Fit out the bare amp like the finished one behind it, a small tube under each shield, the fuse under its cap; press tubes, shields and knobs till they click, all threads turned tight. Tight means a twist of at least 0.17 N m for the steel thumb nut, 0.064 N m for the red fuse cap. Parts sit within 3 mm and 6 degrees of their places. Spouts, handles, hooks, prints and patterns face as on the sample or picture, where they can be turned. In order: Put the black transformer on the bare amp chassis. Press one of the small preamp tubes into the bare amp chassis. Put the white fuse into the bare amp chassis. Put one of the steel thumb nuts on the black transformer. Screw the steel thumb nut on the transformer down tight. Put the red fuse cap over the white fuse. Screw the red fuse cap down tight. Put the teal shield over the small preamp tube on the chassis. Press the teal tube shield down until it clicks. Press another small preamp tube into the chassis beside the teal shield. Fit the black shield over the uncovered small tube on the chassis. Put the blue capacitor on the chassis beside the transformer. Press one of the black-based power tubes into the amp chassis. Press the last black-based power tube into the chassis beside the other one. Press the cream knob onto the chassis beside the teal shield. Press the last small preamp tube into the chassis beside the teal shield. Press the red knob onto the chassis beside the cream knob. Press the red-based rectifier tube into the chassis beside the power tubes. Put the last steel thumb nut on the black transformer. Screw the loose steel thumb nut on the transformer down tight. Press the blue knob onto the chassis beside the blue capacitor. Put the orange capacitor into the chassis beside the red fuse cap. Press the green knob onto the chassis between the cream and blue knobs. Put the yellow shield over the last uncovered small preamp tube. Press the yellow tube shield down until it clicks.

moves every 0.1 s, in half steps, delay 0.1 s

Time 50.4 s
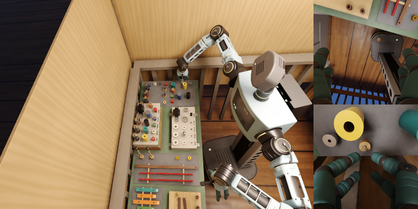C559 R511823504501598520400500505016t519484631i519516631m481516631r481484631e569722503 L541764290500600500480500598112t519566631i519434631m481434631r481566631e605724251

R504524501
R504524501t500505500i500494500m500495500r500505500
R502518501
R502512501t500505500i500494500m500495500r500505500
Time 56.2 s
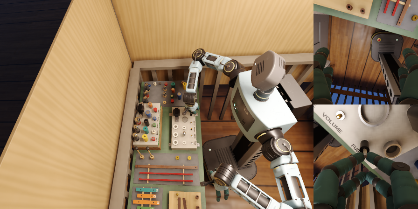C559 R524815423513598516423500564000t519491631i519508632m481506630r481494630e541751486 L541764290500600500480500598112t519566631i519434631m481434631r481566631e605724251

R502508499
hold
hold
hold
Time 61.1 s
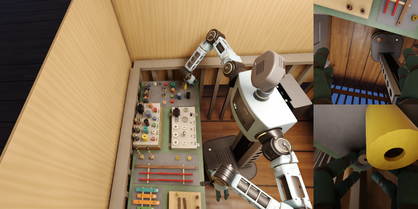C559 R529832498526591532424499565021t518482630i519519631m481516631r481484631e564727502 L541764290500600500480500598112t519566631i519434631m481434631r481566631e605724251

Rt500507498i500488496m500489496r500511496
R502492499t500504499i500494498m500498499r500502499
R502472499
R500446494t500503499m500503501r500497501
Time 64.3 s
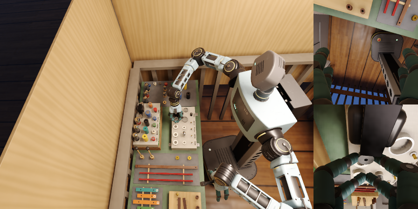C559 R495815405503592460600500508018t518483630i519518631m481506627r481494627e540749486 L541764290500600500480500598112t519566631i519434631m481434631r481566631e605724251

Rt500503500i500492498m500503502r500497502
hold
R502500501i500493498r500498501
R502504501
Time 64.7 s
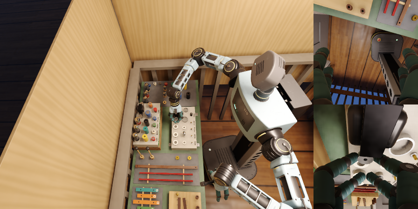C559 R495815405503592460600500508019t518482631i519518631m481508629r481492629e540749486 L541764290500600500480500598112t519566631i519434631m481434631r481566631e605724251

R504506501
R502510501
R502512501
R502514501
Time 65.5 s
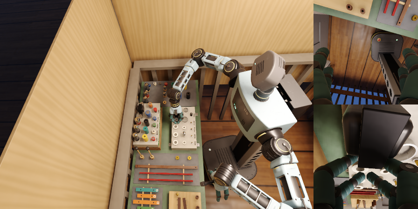C559 R495819405503592460600500508019t518482631i519518631m481509629r481491629e540750485 L541764290500600500480500598112t519566631i519434631m481434631r481566631e605724251

hold
hold
hold
R500500500500506500500t500504499i500494499
R500500500500512500500t500501500i500498500
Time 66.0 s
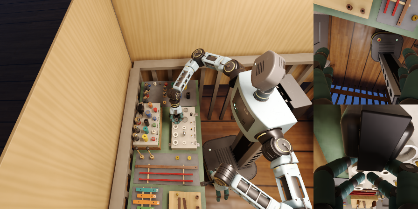C559 R495819405503592460600500507019t518482631i519518631m481509629r481491629e540751485 L541764290500600500480500598112t519566631i519434631m481434631r481566631e605724251

R500500500500516500500t500499500i500501500m500501500r500499500
R499500498500516500500
R500500492510514499500t500497500i500502500m500503500r500497500
R501500483521508500500t500495500i500504500m500505500r500495500
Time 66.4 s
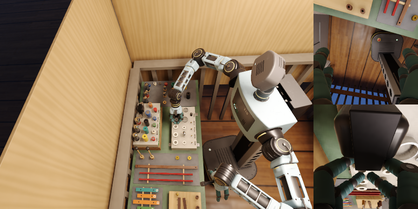C559 R495820405500592460600500500022t518481631i519520631m481510629r481491629e540750486 L541764290500600500480500598112t519566631i519434631m481434631r481566631e605724251

R501498477531506499500t500496500
R500498473533504498500t500503500i500497500m500503501r500496501
R507498475525504499500m500503502r500497502
R515498481m500503502r500497502
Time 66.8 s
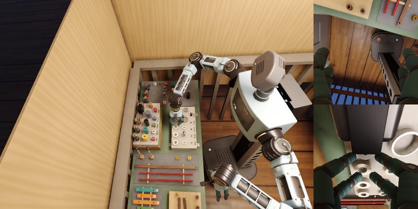C559 R495820401500597477600499496023t518480631i519520631m481515630r481485630e534753478 L541764290500600500480500598112t519566631i519434631m481434631r481566631e605724251

R519498488m500503501r500497501
R520498496
R512498517
R502498539m500501500
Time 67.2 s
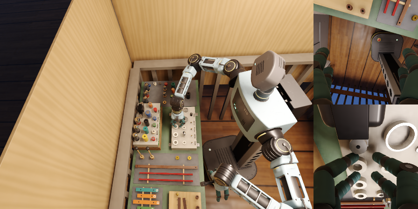C559 R497820400499598479600500495020t518482631i519518631m481517631r481483631e533754477 L541764290500600500480500598112t519566631i519434631m481434631r481566631e605724251

R503500558
R503500566
R487502554500500500500t501506498
R466500527t502508498
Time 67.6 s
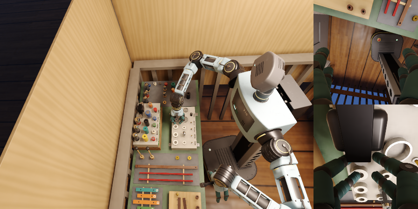C559 R496820408499598479600500496023t518479632i519518631m481518631r481482631e538751483 L541764290500600500480500598112t519566631i519434631m481434631r481566631e605724251

R465500488t501506498
R480500456t500501500
R490500438t500499500
R492498433
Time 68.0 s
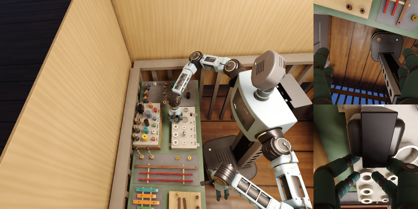C559 R493820405500598479600499496026t519483631i519525633m481518631r481482631e534753479 L541764290500600500480500598112t519566631i519434631m481434631r481566631e605724251

R515498454i500492498
R540498481i500491497
R543500518i500497499
R524498545
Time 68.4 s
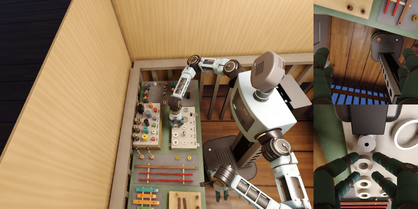C559 R496820399499598479600500496019t519482631i519517630m481518631r481482631e533754477 L541765290500600500480500598112t519566631i519434631m481434631r481566631e605724251

R512498561
R507500565
R488502550t500506499i500501500
R465500523t500508498e487492491
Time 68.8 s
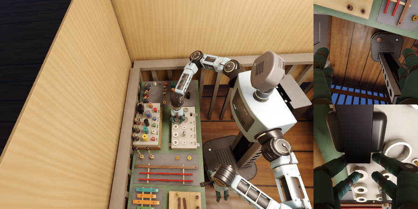C559 R496820408499598479600500496022t519479631i519518631m481518631r481482631e538751483 L541764290500600500480500598112t519566631i519434631m481434631r481566631e605724251

R465500488t500505499
R480500456t500501500
R490500440
R493498435t500499500i500496500
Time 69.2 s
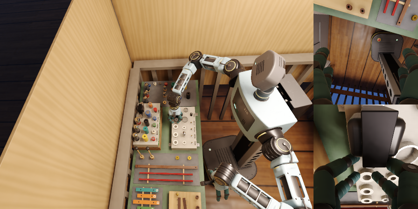C559 R493820405500598479600499496026t519483631i519525632m481518631r481482631e534752479 L541764290500600500480500598112t519566631i519434631m481434631r481566631e605724251

R515498454t500499500i500491499
R540498481i500490499
R541500517i500497499
R524498545
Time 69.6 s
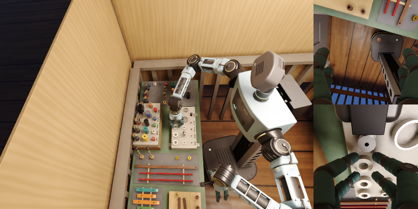C559 R496820400499598479600500496018t519482631i519517631m481518631r481482631e533753478 L541765290500600500480500598112t519566631i519434631m481434631r481566631e605724251

R514500560
R509500564i500501500
R488502550t501506499
R465500523t501508498
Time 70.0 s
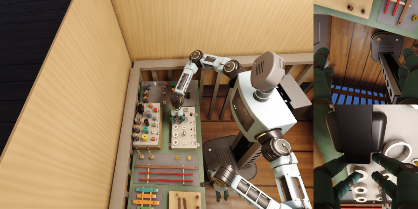C559 R497820408499598479600500496023t518479632i519517631m481518631r481482631e538750484 L541764290500600500480500598112t519566631i519434631m481434631r481566631e605724251

R464500486t500506499
R480498456t500501500
R490500440
R488498435
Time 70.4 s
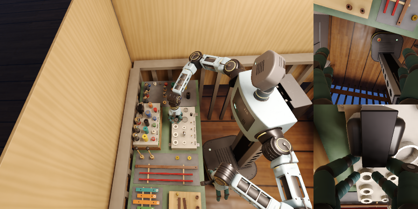C559 R493820405500598479600499496026t519483631i519525632m481518631r481482631e534752479 L541764291500600500480500598112t519566631i519434631m481434631r481566631e605724251

R487500450t500499500i500492499
Ri500491498
Ri500497499
hold
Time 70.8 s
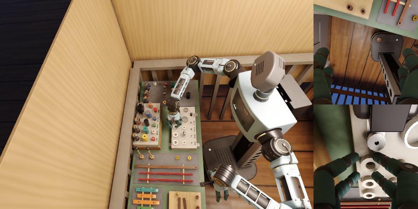C559 R490820398499598479600500496019t519482631i519517631m481518631r481482631e531754474 L541765290500600500480500598112t519566631i519434631m481434631r481566631e605724251

Ri500501500
hold
hold
R528498504
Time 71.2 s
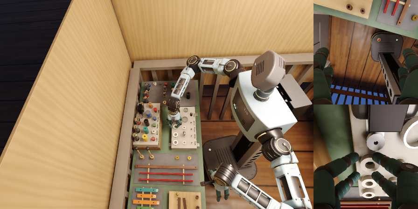C559 R491820398499598479600500496019t519482631i519518631m481518631r481482631e531754474 L541764290500600500480500598112t519566631i519434631m481434631r481566631e605724251

R551498510
R547498530
R525500547
R512500561
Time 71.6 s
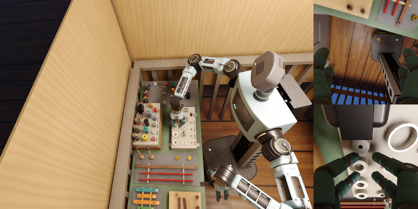C559 R497819401499598478600501496021t518480632i519518631m481518631r481482631e534753479 L541764290500600500480500598112t519566631i519434631m481434631r481566631e605724251

R507502565
R488502550
R465500523t501508498
R464498486
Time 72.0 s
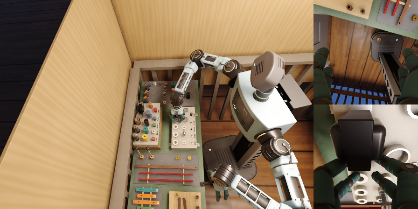C559 R495820409499598479600500496020t519482631i519518631m481518631r481482631e537751483 L541764290500600500480500598112t519566631i519434631m481434631r481566631e605724251

R480500456t500501500
R490500440
R493498435i500496500
R515500454t500499500i500492499e482506476
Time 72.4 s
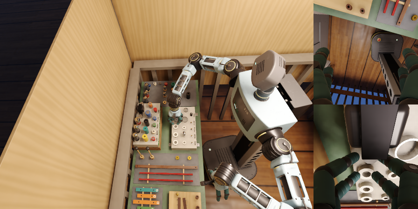C559 R492820402500598479600499496026t519483631i519525632m481518631r481482631e533754477 L541764290500600500480500598112t519566631i519434631m481434631r481566631e605724251

R540500481i500491499
R541500519i500497499
R525498547
R514498560i500501500
